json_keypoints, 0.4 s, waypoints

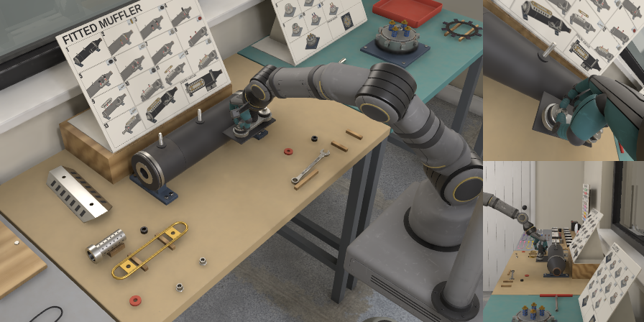R 577 82 935, 1 0 -100, 94 -34 1, 2, tips 12 28 91, 16 49 93, 6 38 52. Base. Camera -209 931 1828, 51 -55 -66, -74 -68 0
{"arm": {"points": [576.4, 81.4, 1055.0, 566.9, 85.6, 934.9, 588.0, 78.0, 935.1], "thumb": [11.8, 28.4, 90.7], "index": [16.1, 48.8, 92.5], "middle": [5.5, 38.1, 52.2]}, "base": [0.0, 0.0, 0.000]}

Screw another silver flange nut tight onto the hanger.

{"arm": {"points": [577.7, 78.6, 1052.8, 568.1, 83.6, 932.9, 585.7, 74.0, 932.8], "thumb": [20.8, 50.4, 74.7], "index": [20.3, 28.5, 76.2], "middle": [5.5, 38.1, 52.1]}}
